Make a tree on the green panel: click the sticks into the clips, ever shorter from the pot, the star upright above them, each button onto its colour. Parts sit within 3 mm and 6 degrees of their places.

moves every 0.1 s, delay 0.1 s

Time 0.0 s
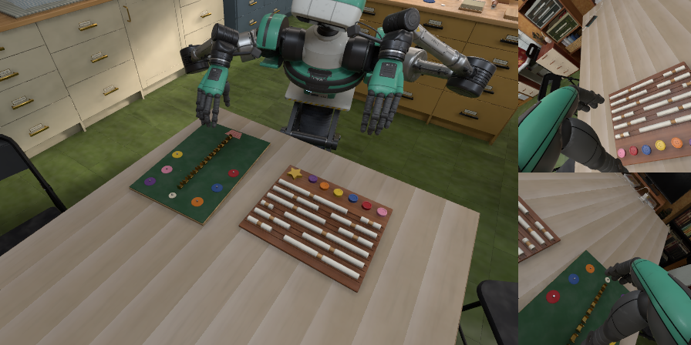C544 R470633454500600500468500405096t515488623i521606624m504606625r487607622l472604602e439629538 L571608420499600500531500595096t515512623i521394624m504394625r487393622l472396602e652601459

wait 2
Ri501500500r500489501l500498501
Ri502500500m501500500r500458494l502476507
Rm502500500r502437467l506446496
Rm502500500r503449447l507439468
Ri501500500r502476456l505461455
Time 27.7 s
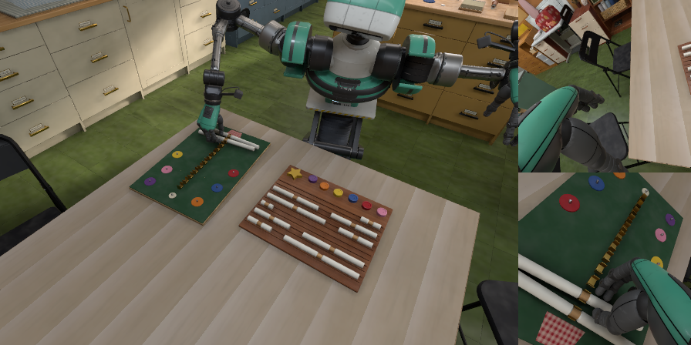C544 R463678486518594530456535417017t515531624i524563626m507562626r490541564l478540557e470598572 L650608411499600500507500600096t515512623i521394624m504394625r487393622l472396602e705610479

R506482490e497505499
R513482480498501501500e492509492
R520484469497501502500e486513481
R526487461497501503500l501499501e481518470
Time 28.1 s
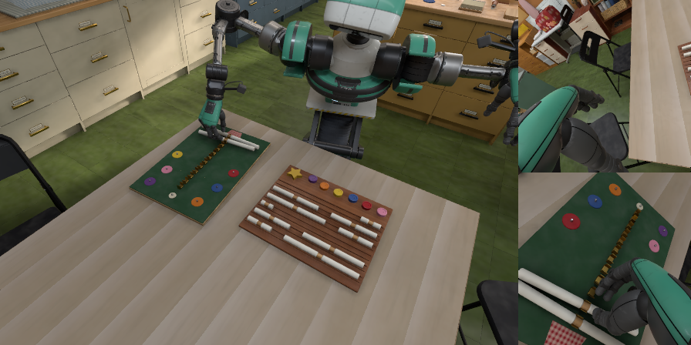C544 R466671480517595527455532417017t515531624i524563626m507562626r490541566l478540559e469600572 L650608411499600500507500600096t515512623i521394624m504394625r487393622l472396602e705610480

R529489455496501503500e478526461
R530492454496500502500
R529493454496500502500
R530496454496501503500
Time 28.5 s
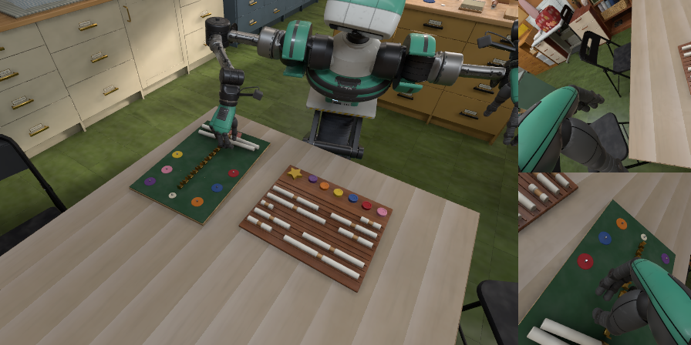C544 R478667461514597522453526415017t515531624i524563626m507562626r490541566l479539560e460610556 L650608411499600500507500600096t515512623i521394624m504394625r487393622l472396602e705609480

R530495453496501503500
R530496453496501502500
R530497453495501502500
R531498453495501503500
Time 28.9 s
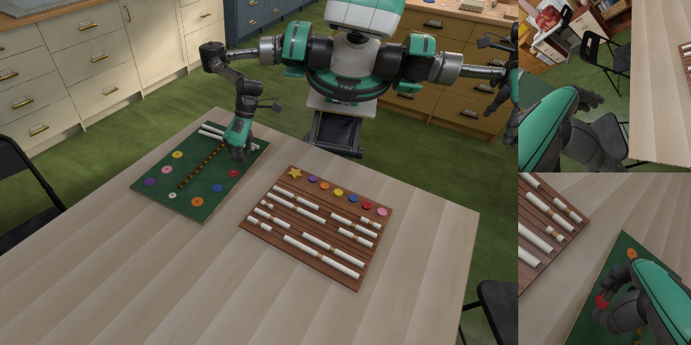C544 R491666440511598516451520415017t515531624i524563626m507562626r490541566l479539560e458623532 L650608411499600500507500600096t515512623i521394624m504394625r487393622l472396602e705610480

R530499453496501503500
R530499453496500503500
R530500454495500503500
R530500454495501503500
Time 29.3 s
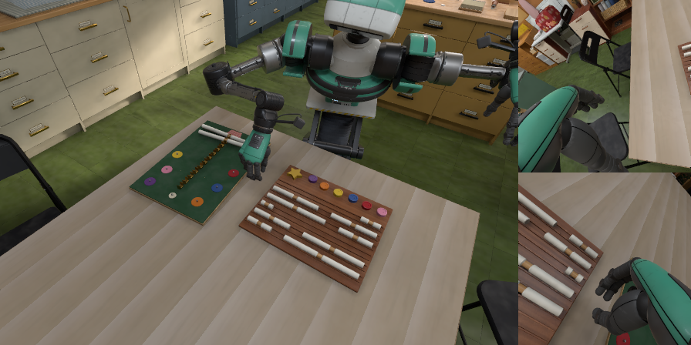C544 R503665420507599511450513415017t515531624i524563626m507562626r490541566l479539560e465632508 L650608411499600500507500600096t515512623i521394624m504394625r487393622l472396602e705610480

R530501453495501503500
R530502453495501503500
R530503453495501502500e532499461
R530504453495500502500e535496464
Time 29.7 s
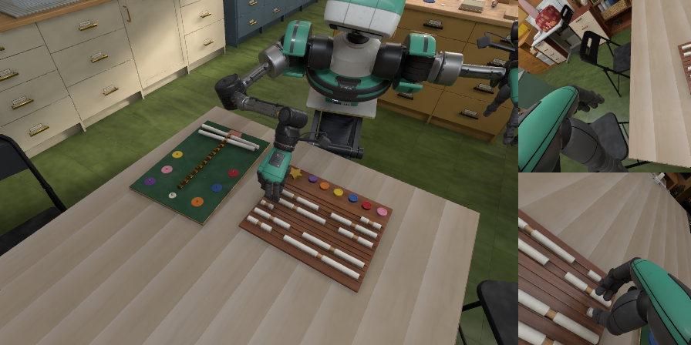C544 R516666400503600505448506415017t515531624i524563626m507562626r490541566l479539560e478635489 L650608411499600500506500600096t515512623i521394624m504394625r487393622l472396602e705610480

R529504453495500503500e538496467
R529504454495501503500e542495470
R528508456495501503500e544495473
R525508460495501503500e541495478
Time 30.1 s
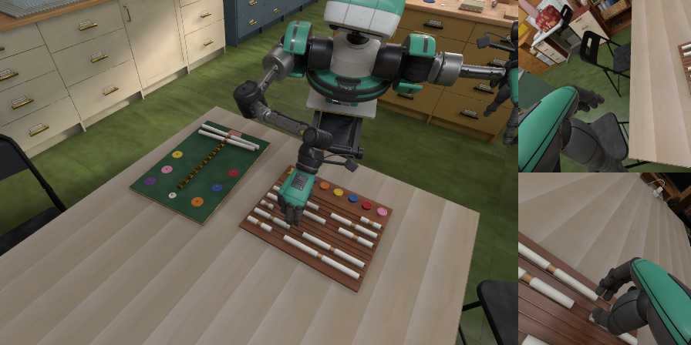C544 R529668380499600500447499415017t515531624i524563626m507562626r490541566l479539560e494633474 L650608411499600500507500600096t515512623i521394624m504394625r487393622l472396602e705610480

R519509467495501502500e536496484
R513510477496500502500
R507508486496500501500
R502507494497500501500
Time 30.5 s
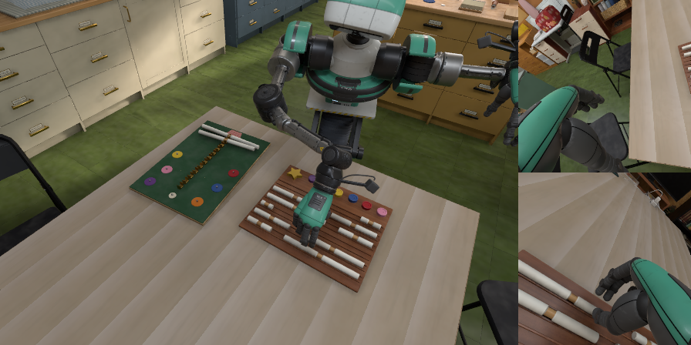C544 R537672367496600495447493416017t515531624i524563626m507562626r490541566l479539560e510631467 L650608411499600500507500600096t515512623i521394624m504394625r487393622l472396602e705610480

hold
hold
R499500500
hold
R499505500t500499500i500501499m500502499
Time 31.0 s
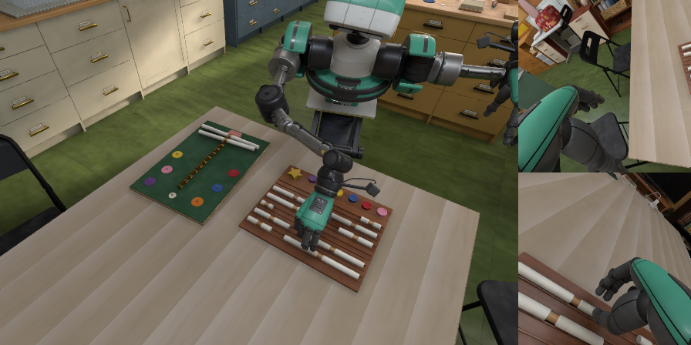C544 R537673366495600493447491416017t515530624i524563626m507562626r490541566l479539560e512631466 L650608411499600500507500600096t515512623i521394624m504394625r487393622l472396602e705610480

R499513500
R499518500i500501500m500502500
R500518500
R500515500
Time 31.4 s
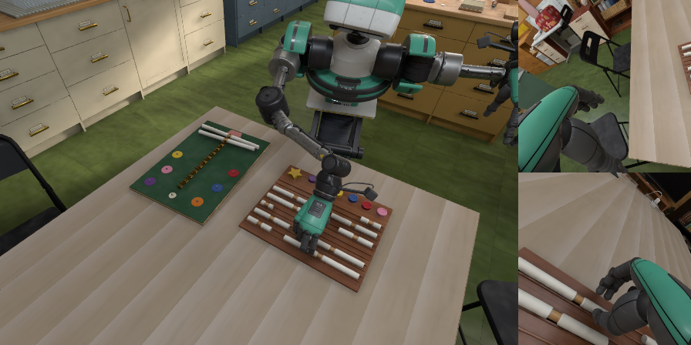C544 R536678366495600493446491416020t515530624i524564625m507564625r490541566l479539560e512633467 L650608411499600500507500600096t515512623i521394624m504394625r487393622l472396602e705610480

R500512500
R500507500
hold
hold
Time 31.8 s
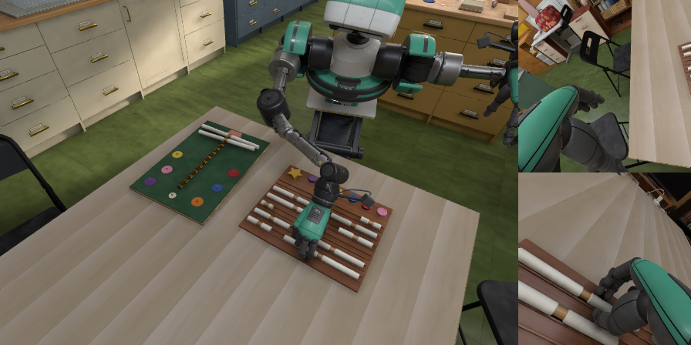C544 R536683366495600493447491416020t514530624i524564626m507565625r490541566l479539560e513635467 L650608411499600500507500600096t515512623i521394624m504394625r487393622l472396602e705610480

hold
R500501500t501504500i500494500m500495500
hold
Ri500494500m500495500
Ri500494500m500495500
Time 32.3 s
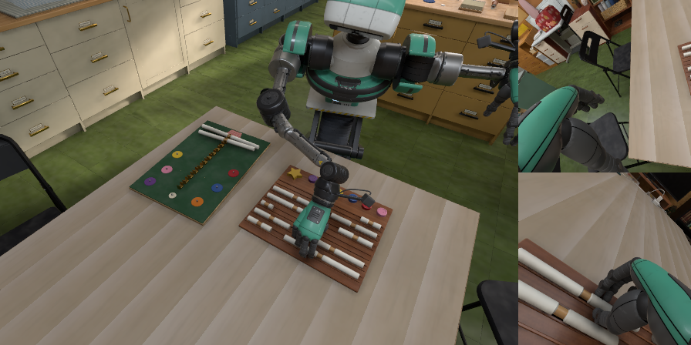C544 R537683366495600493447491416014t515531625i524560626m507560625r490541566l479539560e513635467 L650608411499600500507500600096t515512623i521394624m504394625r487393622l472396602e705610480

Rt501500500i500499500m500495500
Rt501504499i499497499m500499499
Rt501510497i498495498m499497498r500500499l500500498
Rt502516495i498492497m499495497r500500497l501500497
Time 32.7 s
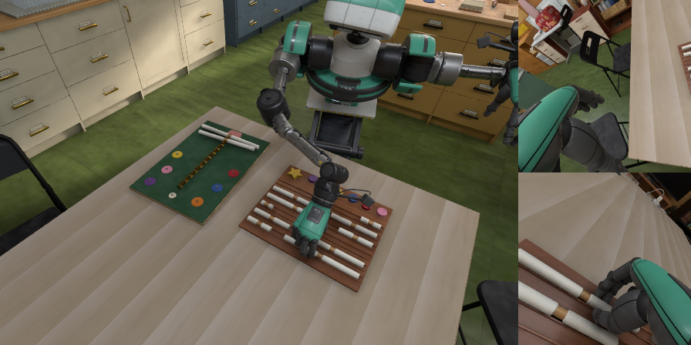C544 R536683366495600493447491416013t515530625i524558626m507558626r490541566l479539560e513635467 L650608411499600500507500600096t515512623i521394624m504394625r487393622l472396602e705610480

R500500500t502516495
R500497500i499492497m500494497r500500497l501501497
R500492500r500500497
R500486500t501514496l500500498
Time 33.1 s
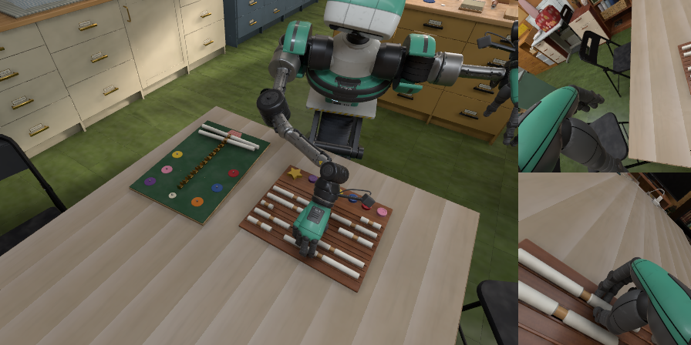C544 R537682366495600493447491416011t515532624i524558626m506558625r490540562l479540556e513635467 L650608411499600500507500600096t515512623i521394624m504394625r487393622l472396602e705610480

R498482504r500500497l500500498
R493480511501500499500
R486481520503500498500r500501497l500501498
R478484530504499498500e461498514
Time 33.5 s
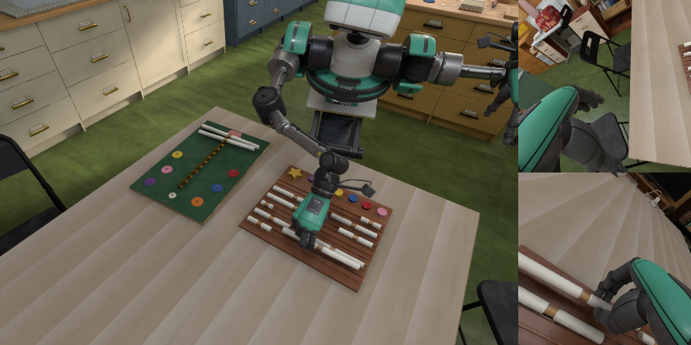C544 R535675369496600493446492416011t514532624i524557626m507558625r490540559l479540553e510634468 L650608411499600500507500600096t515512623i521394624m504394625r487393622l472396602e705610480

R473487538504499498500
R470489543505499498500r500501498l500501499
R469491545505499497500
R468493546505499497500
